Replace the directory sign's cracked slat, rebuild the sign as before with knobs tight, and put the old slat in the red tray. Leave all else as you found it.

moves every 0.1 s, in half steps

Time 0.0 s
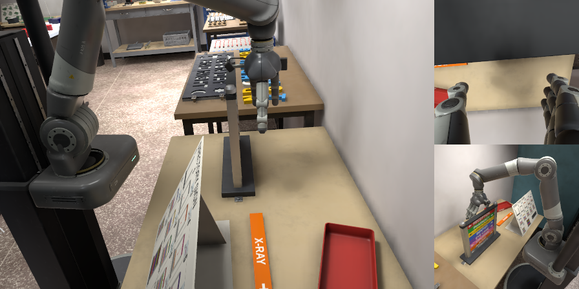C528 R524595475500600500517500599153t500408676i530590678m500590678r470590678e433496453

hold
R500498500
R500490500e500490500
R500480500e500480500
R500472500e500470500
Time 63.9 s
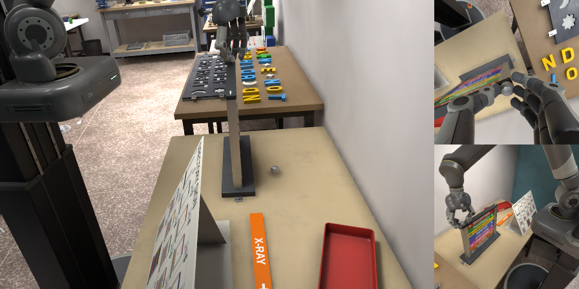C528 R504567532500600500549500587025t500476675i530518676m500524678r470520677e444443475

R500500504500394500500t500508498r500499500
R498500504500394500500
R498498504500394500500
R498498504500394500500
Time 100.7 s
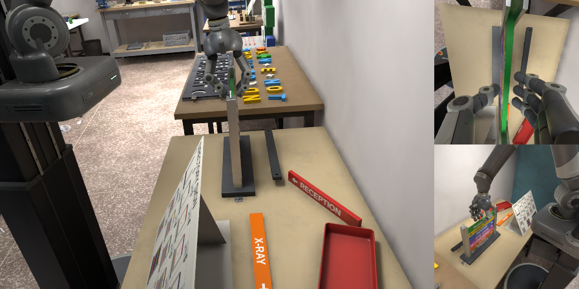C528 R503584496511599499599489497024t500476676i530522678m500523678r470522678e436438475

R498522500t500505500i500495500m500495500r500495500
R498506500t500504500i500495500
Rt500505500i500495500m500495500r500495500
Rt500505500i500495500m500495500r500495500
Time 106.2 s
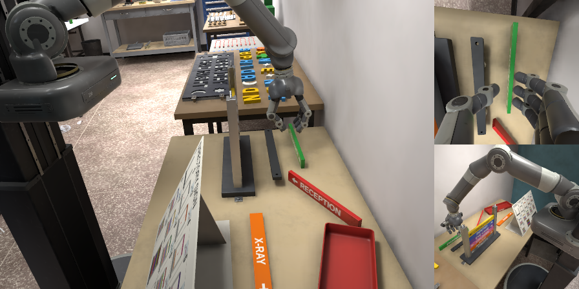C528 R549624513512599500599488497028t500473676i530524678m500524678r470524678e476489491

R430396473
R428398473
R428398473
R426398473
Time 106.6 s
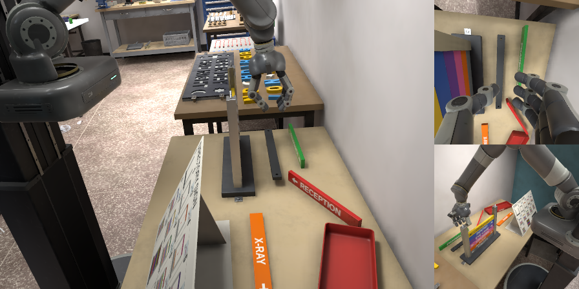C528 R533601507512599500599488497028t500473676i530524678m500525678r470525678e462463486

R426398473
R426400471
R422410469
R409454464
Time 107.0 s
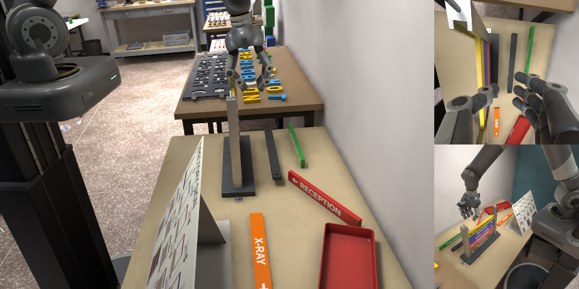C528 R516581501512599500599488497028t500473676i530524678m500525678r470525678e444444478

R403506463
R428548473
R461568485t500504500i500496500m500497500r500496500
R483564493t500504499i500498500m500499500r500498500
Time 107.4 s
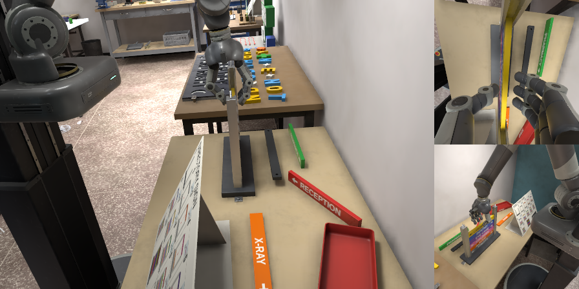C528 R503592496511599499599489497026t500474676i530523678m500524678r470523678e440441477

R496546498t500513496i500494499m500495499r500494499
R498522500t500505500i500496500m500494500r500494500
R498506500i500496501m500490501r500496501
Rt500501502i500497501m500497501r500497501
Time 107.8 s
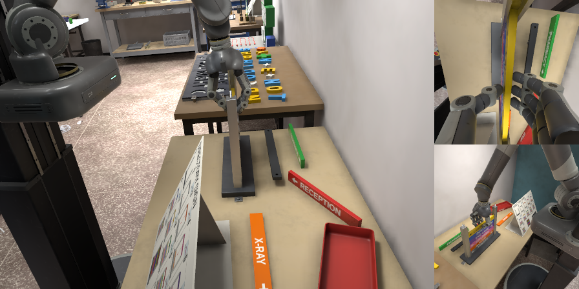C528 R502596496511599499599489497013t500480675i530519678m500517678r470518678e444444479

Rt500503501i500495500m500496500r500495500
Ri500495500m500499500
Rt500508497i500495498m500494498r500495498
Rt500519491i500490496m500488496r500490496
R500494500t500527485i500485493m500483493r500485493
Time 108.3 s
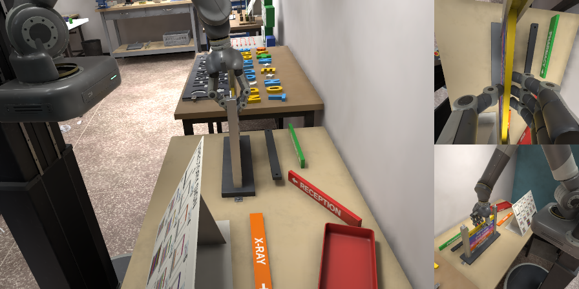C528 R502596496511599499599489497008t500484675i530515678m500514678r470514678e444444479

R500462500t500524487i500487494m500485494r500487494
R500424500i500486495r500486495
R498396498t500524488m500485494r500486495
R500386498t500525487i500486494m500484494
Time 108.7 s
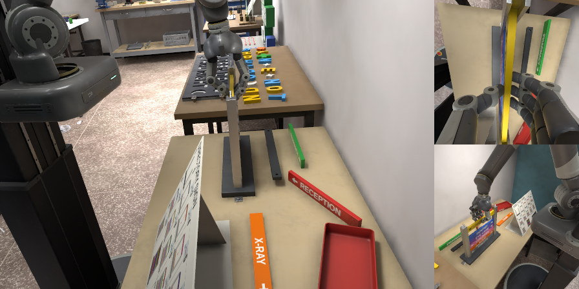C528 R502581496511599500599489497006t500485675i530514678m500514678r470514678e434437474

R500396500r500486494
R500416500
R500454500t500524488i500487495m500485494
R502486500
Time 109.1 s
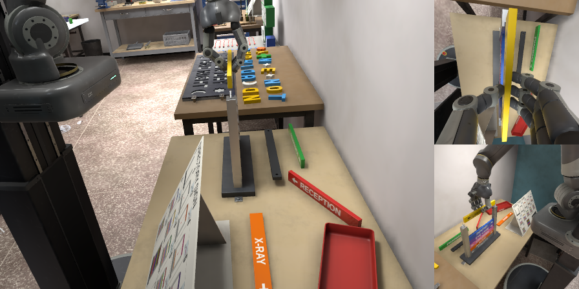C528 R502563495512599500599488497006t500485675i530514677m500514678r470514678e424431468

hold
Rt500523489r500487495
R504500498t500522489
R533504490m500486494
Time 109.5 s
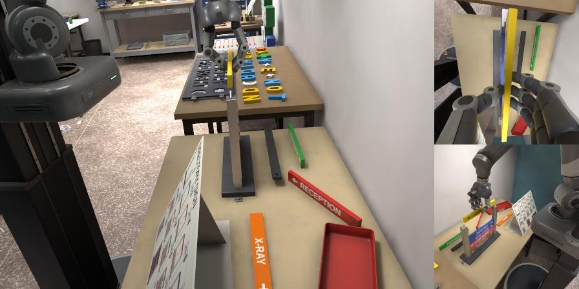C528 R503564495511599499599489497006t500485675i530514678m500514678r470514678e424432468

R569512477i500488495r500488495
R594534469
R604558465
R596580467
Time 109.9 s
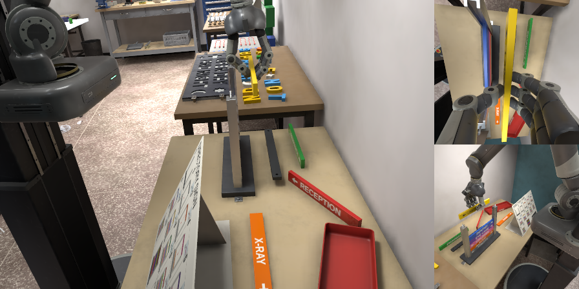C528 R518569490510599499599490497006t500485675i530514678m500514678r470514678e440439471

R586594470
R578602472e591574514
R576604475
R576604475
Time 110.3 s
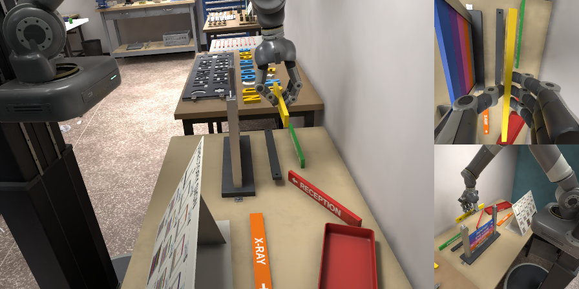C528 R539593483510600499599490497006t500485675i530514678m500514678r470514678e461456474

R576604473
R576606473
R574606475
R569608477
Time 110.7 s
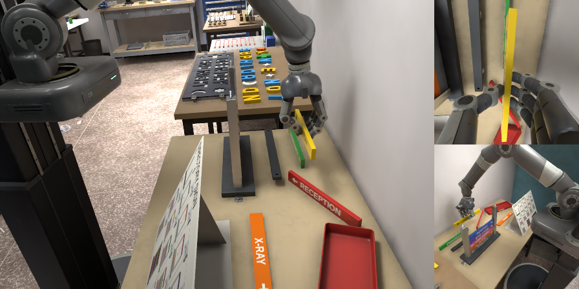C528 R556616478509600499600491497006t500485675i530514678m500514678r470514678e479479472

R559608480
R535606488
R512596497
R500568502
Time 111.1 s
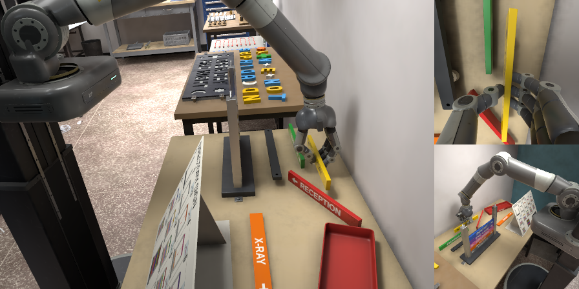C528 R564640475509600499600491497006t500485675i530514678m500514678r470514678e487501470

R500540502t500516493i500491497m500489496r500491497
R500518500t500506498i500497499m500496499r500497499
Rt500499500i500501500m500501500r500501500
Rt500498500i500502500m500502500r500502500
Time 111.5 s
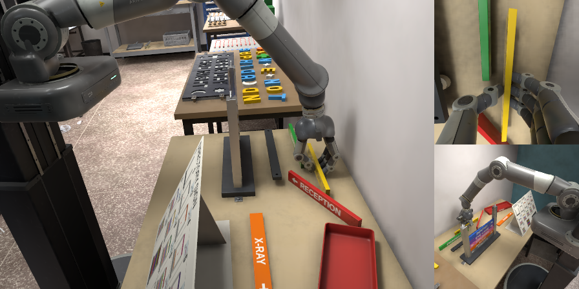C528 R564645475511599499599489497008t500483675i530515678m500514678r470514678e488506470

Rt500497500i500503500m500503500r500503500
Rt500496500i500504500m500504500r500504500
Rt500493500i500506500m500507500r500507500
hold
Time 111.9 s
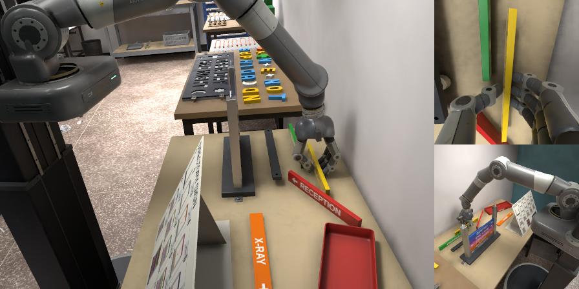C528 R564645475511599499599489497016t500479675i530519678m500519678r470519678e488505470

Ri500504500
hold
Rt500499501
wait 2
R500466500
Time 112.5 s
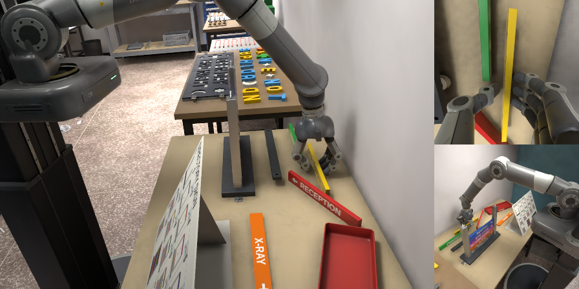C528 R564645475511599499599489497025t500475676i530523678m500523678r470523678e488505470

R496432502t500499500i500502500m500502500r500502500
R471410510
R441408518
R426406525
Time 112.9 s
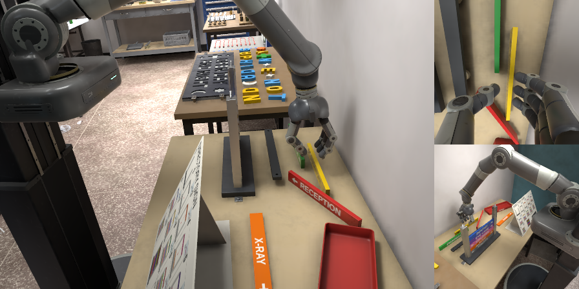C528 R558628477512599499599488497027t500474676i530524678m500524678r470524678e482487471

R416410528
R414412528
R412410530
R412410530
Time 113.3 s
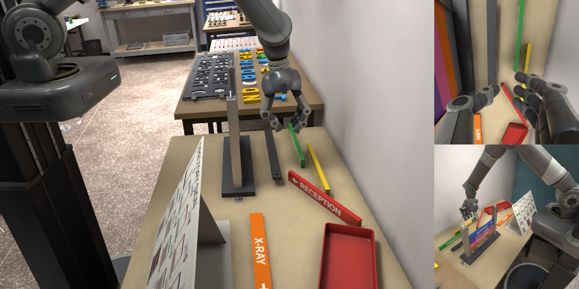C528 R539608483512599500599488497028t500474676i530525678m500525678r470525678e468463474

R412412530
R410418530
R406432533
R396472535
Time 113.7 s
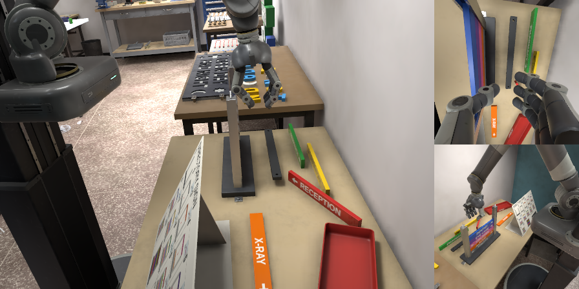C528 R519590490512599500599488497028t500474676i530525678m500525678r470525678e448446476

R396516535
R426552525
R459568513t500504500i500496500m500496500r500496500
R484564505t500508497i500496499m500496499r500496499
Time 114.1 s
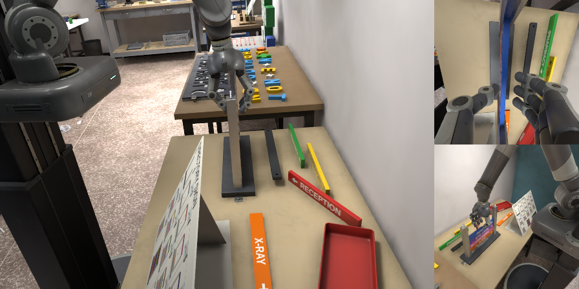C528 R503598495511599499599489497027t500474676i530524678m500524678r470524678e445446481

R494546500t500504500i500497500m500497500r500497500
R498522500t500505500i500495500m500495500r500496500
R500506500
Rt500504500i500496500m500495500r500496500
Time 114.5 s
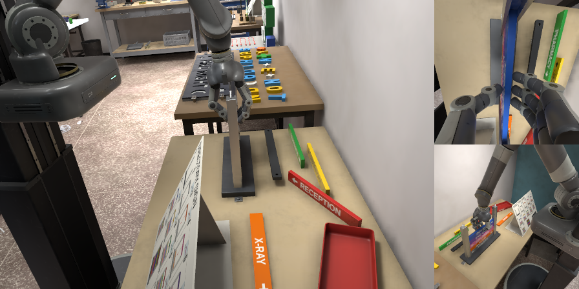C528 R502605496511599499599489497018t500479676i530520678m500520678r470520678e449449483

Rt500505500i500495500m500495500r500496500
Ri500495500m500495500r500496500
Rr500496500
Rt500510496i500495498m500494498r500496498
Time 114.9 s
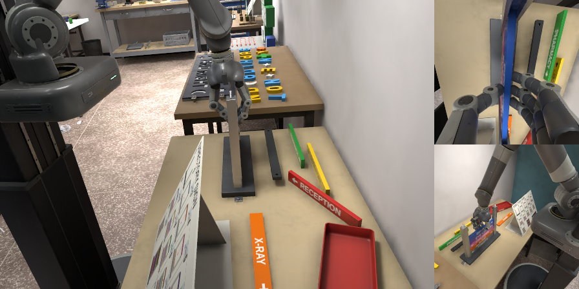C528 R502605496511599499599489497009t500483676i530515678m500515679r470515678e449449483

Rt500522489i500490495m500489495r500490496
Rt500525487i500488494m500487494r500489495
R500494500t500521489i500490495m500489495r500491496
R500466500t500522490i500488496m500487495r500489496
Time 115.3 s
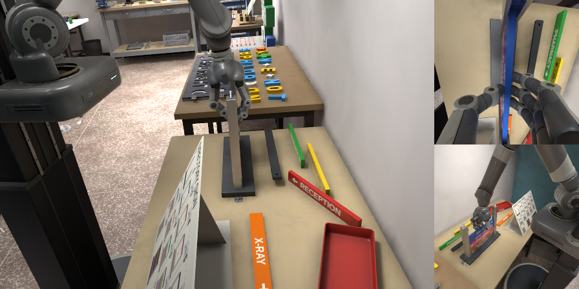C528 R502604496511599499599489497006t500485675i530514677m500514678r470515677e449449483

R500434500t500523489r500488496
R498408498t500525487i500486495m500486494
R498394498
R500388500t500524488i500487495
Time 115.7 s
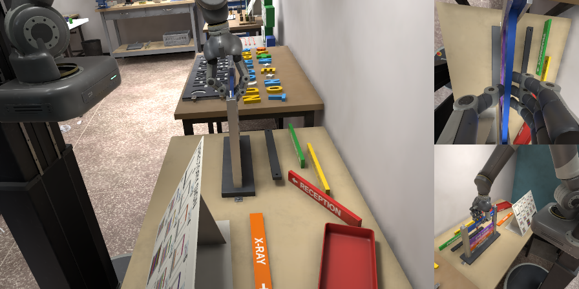C528 R502583495511599500599489497006t500485675i530514678m500514678r470514677e436439477

R502392500t500523489m500487495r500489496
R500406500t500522489i500488495
R500426500
R502458500t500521490
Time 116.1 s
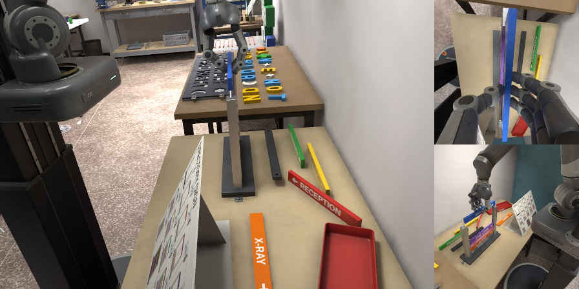C528 R502564495512599500599488497006t500485675i530514677m500514678r470514677e424432469

Ri500489496r500490496
hold
hold
R466504502
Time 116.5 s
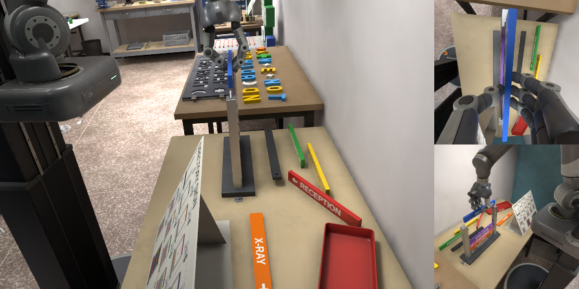C528 R502564495511599499599489497006t500485675i530514678m500514678r470514677e424432469

R432510507
R413528514
R409554520
R426580529
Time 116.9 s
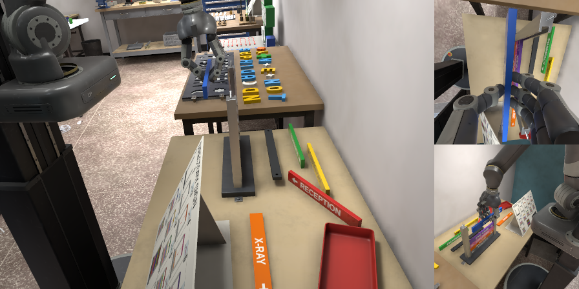C528 R483573499511599499599489497006t500485675i530514678m500514678r470514677e417430468

R444596536
R460606537
R470610536
R475610538502502500500
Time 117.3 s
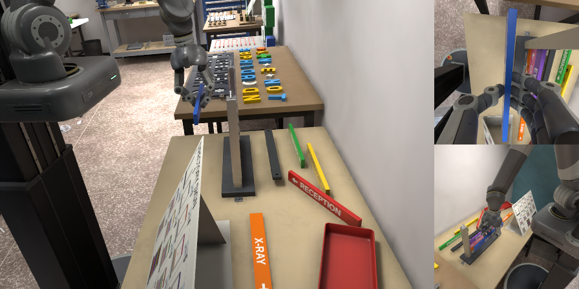C528 R475597507511599499599489497006t500485675i530514678m500514678r470514677e428438483

R475610540
R473610538
R474610536
R480612531
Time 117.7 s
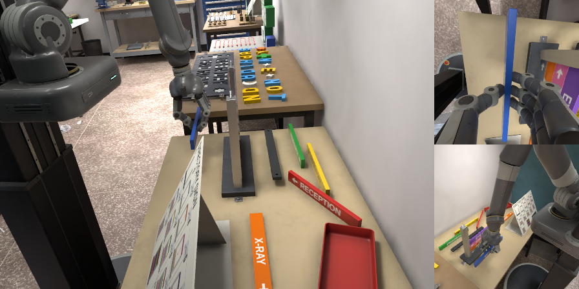C528 R469618515511599499599489496006t500485675i530514678m500514678r470514677e438454503

R486610523
R493598513
R498580504
R500556500
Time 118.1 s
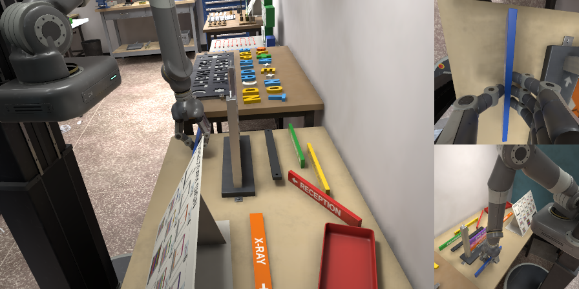C528 R467642518511599499599489496006t500485675i530514678m500514678r470514677e446473516

R502534500t500516493i500491497m500491497r500492497
R502516500t500505498i500497499m500497499r500497499
Rt500499500i500501500m500501500r500501500
Rt500498500i500502500m500502500r500502500
Rt500497500i500503500m500503500r500503500
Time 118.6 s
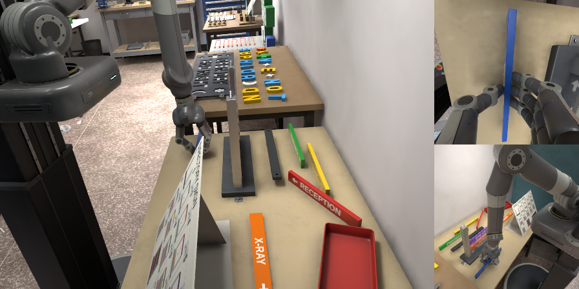C528 R467645518511599499599489496010t500483675i530516678m500516678r470516678e448478517

Rt500496500i500504500m500504500r500504500
Rt500493500i500506500m500506500r500507500
Rr500505500
Rm500504500
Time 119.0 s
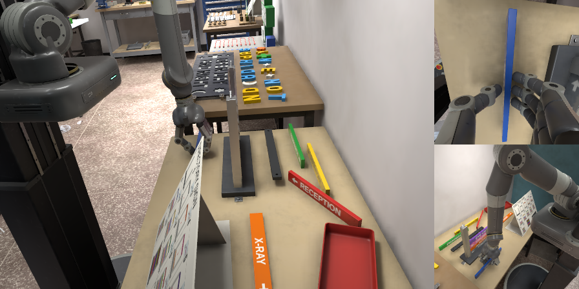C528 R467645518511599499599489496021t500477676i530521678m500521678r470522678e448478517

Ri500502500
hold
hold
R500468500
R504432498t500498500i500502500m500502500r500502500
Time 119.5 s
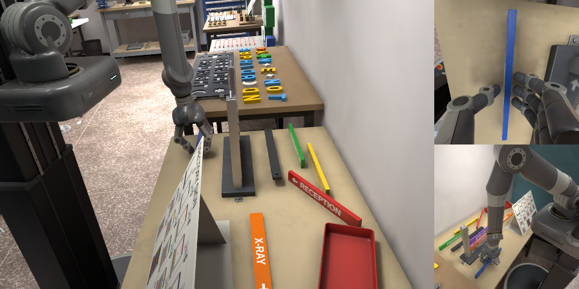C528 R467642518511599499599489496025t500475676i530523678m500523678r470522678e447475516

R519408487
R536398475
R552394468
R557394462
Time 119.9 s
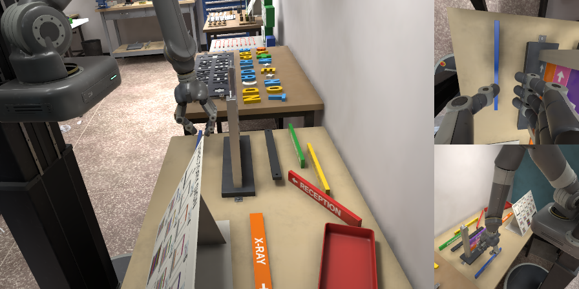C528 R475620514511599500599489496028t500474676i530525678m500525678r470524678e443456502

R565402457
R575416453
R590446444
R598480439
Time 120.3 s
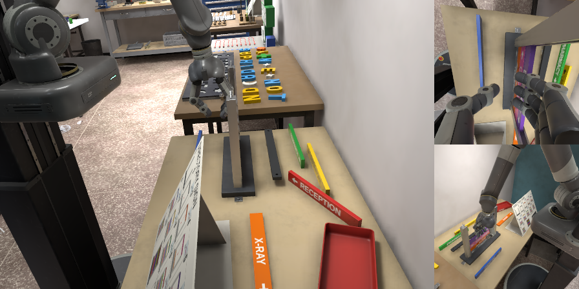C528 R491603503511599500599489496028t500474676i530525678m500525678r470524678e443446484

R577520451
R544550471t500503500i500496500m500496500r500497500
R517554489t500503499i500498499m500497499r500499500
R504544498t500512496i500494498m500493498r500494498
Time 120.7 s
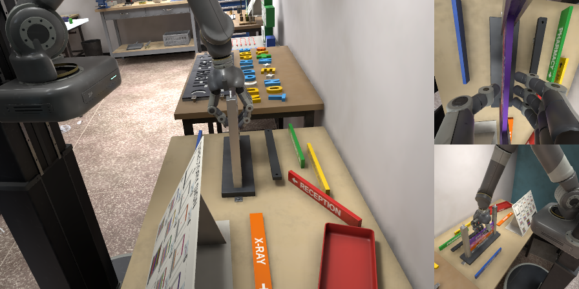C528 R502610496510599499599490496025t500475675i530523678m500523678r470523678e454453481

R500524500t500506500i500494500m500495500r500494500
Rt500508501i500491501r500491501
Rt500500502i500498501m500497501r500497501
Rt500502501i500496500m500496500r500496500
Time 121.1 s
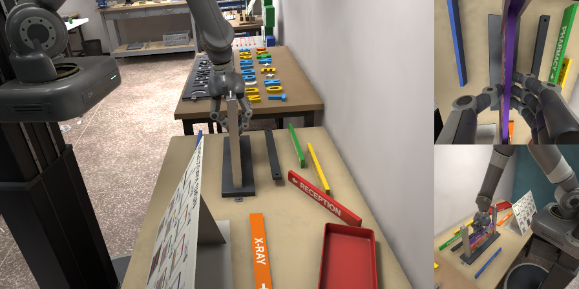C528 R502613496511599499599489496013t500482675i530516678m500518678r470516678e456455482

Rt500499500i500499500m500498500r500499500
Rt500512495i500492498m500494498r500493498
Rt500524488i500487495m500489495r500487495
R500494500t500531483i500483493m500485493r500483493
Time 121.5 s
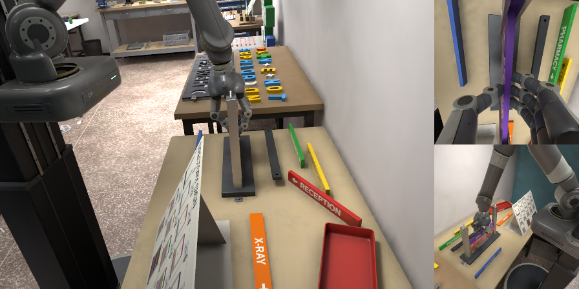C528 R502613496511599499599489496007t500484675i530514678m500515677r470514678e456455482

R500458500
R500416500t500528485r500483493
R500386500m500486494
R500374500r500484493
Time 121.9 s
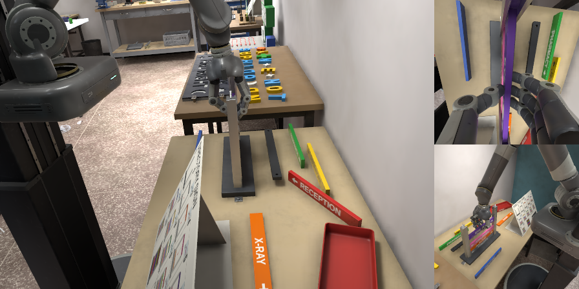C528 R502598496512599500599488496006t500485674i530514678m500514677r470514678e446445477

R500372500t500527486
R500372500
R500384498
R500406498
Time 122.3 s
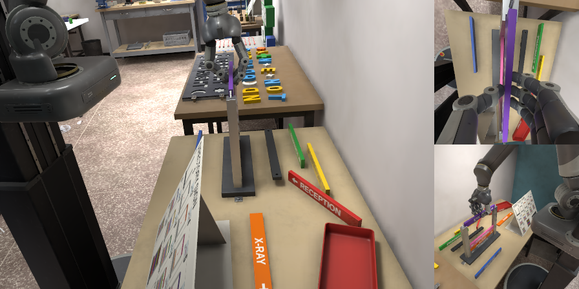C528 R502570495512599500599488496006t500485674i530514678m500514677r470514678e429433468

R500446500
R502482502
hold
R500500500
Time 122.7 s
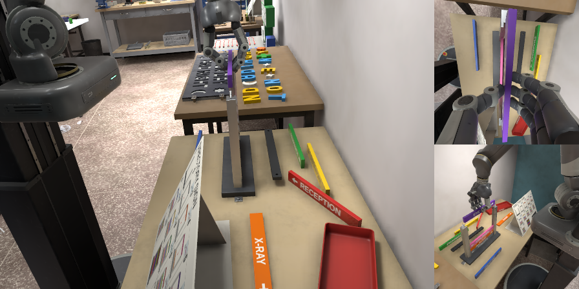C528 R503564496511599499599489496006t500485674i530514678m500514677r470514678e425432466

R492500499
R468502498
R440510498
R417530494
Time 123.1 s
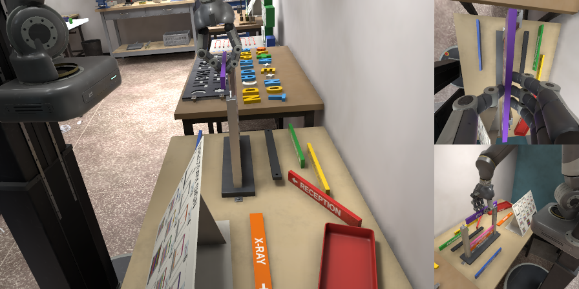C528 R496565495511599499599489496006t500485674i530514678m500514677r470514678e421430465

R411556486
R432582475
R458598469
R476608466
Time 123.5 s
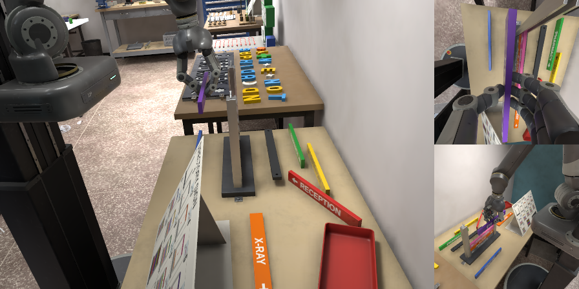C528 R481582491511599499599489496006t500485674i530514678m500514677r470514678e423431467

R484610465
R485610463
R487610463
R486612465
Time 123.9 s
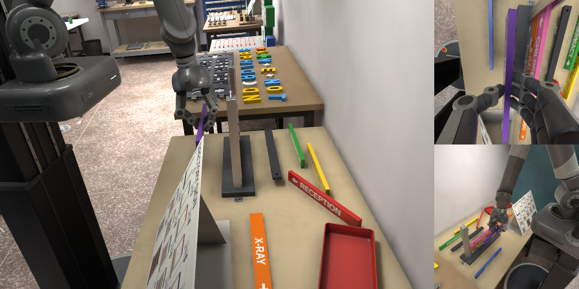C528 R477607483511599499599489496006t500485674i530514678m500514677r470514678e444443476

R486612465500498500500
R490610471
R494608478
R497594490
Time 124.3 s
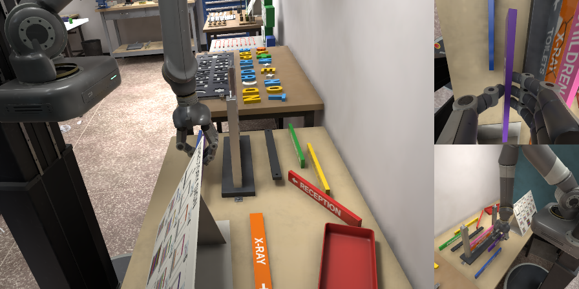C528 R475631477510599499599490497006t500485674i530514678m500514677r470514678e464464483

R498578496
R498554500
R500534500t500520490i500487494m500490496r500488495
R500514500t500507498i500495499m500497499r500496499
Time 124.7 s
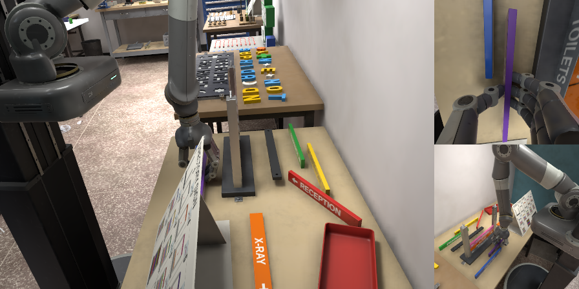C528 R474644476510599499599490497006t500485674i530514678m500514677r470514678e472477487

R500504500t500499500i500501500m500501500r500501500
Rt500498500i500502500m500502500r500502500
Rt500497500i500503500m500503500r500503500
Rt500496500i500504500m500504500r500504500
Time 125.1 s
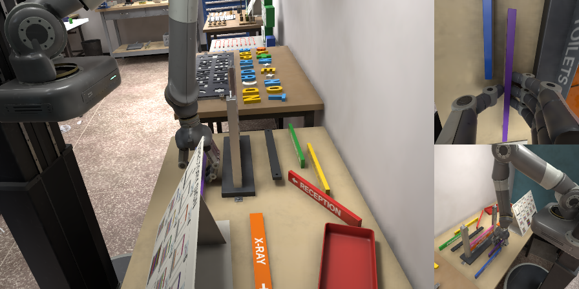C528 R474645476511599499599489497011t500482675i530516678m500516677r470516678e472478487

Rt500493500i500507500m500506500r500506500
Rt500494501
Rm500503501
Rm500502501r500502500
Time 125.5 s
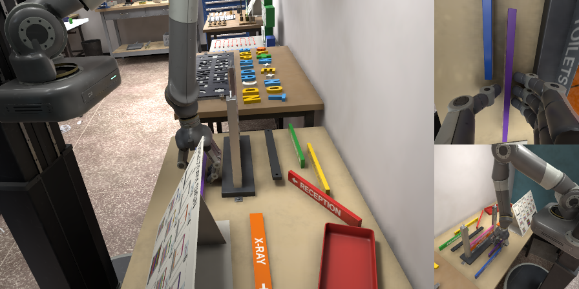C528 R475645476511599499599489497023t500476676i530523678m500522678r470522678e472478487

hold
Rt500499500
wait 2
R500464500
R502426502t500498500i500502500m500502500r500502500
